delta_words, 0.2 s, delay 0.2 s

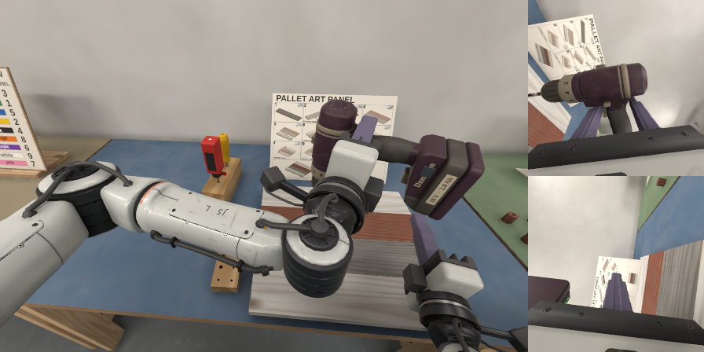R 334 367 285, 32 1 95, 0 100 -1, 0. L 177 196 334, 49 1 87, 3 -100 0, 59. Base. Head 0 40. Camera 516, 0 64 76, 100 0 0

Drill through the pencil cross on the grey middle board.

R up 1 near 1 tipaway 0 L up 6 near 1 tipright 1 close 10 B500500500 E500500
